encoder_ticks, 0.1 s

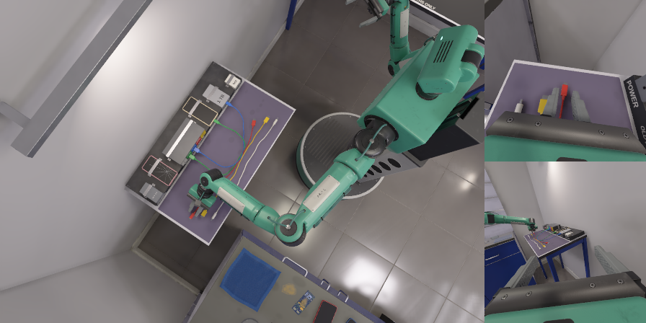R joints 6 15 25 133 -83 87 -34, 440 -225 1055, 40 92 -7, 92 -40 -2, 110. L joints 85 91 -105 87 -138 78 107, 411 852 885, -8 74 -67, 99 11 0, 25. Torso joints 601. Base. Camera 243 712 2238, 11 -12 -99, -75 -66 -1
2122,2214,2338,3565,1102,3040,1660,110,3012,3082,850,3036,473,2934,3263,25,601,0,0,2048

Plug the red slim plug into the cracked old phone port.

2122,2214,2338,3564,1102,3040,1660,110,2995,3074,842,3002,477,2896,3261,25,601,0,0,2048
